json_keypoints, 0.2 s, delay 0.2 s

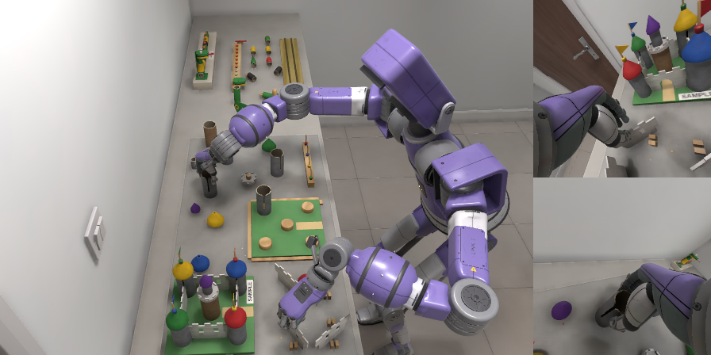R 670 -256 925, 0 0 -100, 46 -89 0, 43, tips 15 16 125, 24 74 126, 6 74 126, -10 40 67. L 535 316 943, 0 0 -100, -92 -39 0, 14, tips 15 -33 124, 23 -62 126, 6 -61 126, -10 -40 66. Base. Camera 715 859 1976, -15 -70 -69, -97 23 -2
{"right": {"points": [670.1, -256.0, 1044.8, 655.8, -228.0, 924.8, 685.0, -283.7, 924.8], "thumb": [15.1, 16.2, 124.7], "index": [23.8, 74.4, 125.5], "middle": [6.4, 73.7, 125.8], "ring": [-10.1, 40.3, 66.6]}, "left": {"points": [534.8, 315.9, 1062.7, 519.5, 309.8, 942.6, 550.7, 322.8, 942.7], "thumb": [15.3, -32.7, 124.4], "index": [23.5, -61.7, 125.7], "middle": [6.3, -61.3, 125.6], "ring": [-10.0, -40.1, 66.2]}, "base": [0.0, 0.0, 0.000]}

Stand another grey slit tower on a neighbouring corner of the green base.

{"right": {"points": [665.1, -255.4, 1048.8, 654.9, -235.0, 928.8, 676.1, -275.4, 928.8], "thumb": [16.1, 34.0, 121.6], "index": [23.2, 67.4, 124.2], "middle": [6.4, 67.4, 123.7], "ring": [-10.1, 40.3, 62.3]}, "left": {"points": [534.8, 315.9, 1062.6, 519.4, 309.8, 942.6, 550.9, 322.9, 942.7], "thumb": [15.2, -32.4, 124.4], "index": [23.9, -62.0, 125.2], "middle": [6.3, -62.0, 125.5], "ring": [-10.0, -40.1, 66.7]}, "base": [-0.2, 0.2, 0.000]}
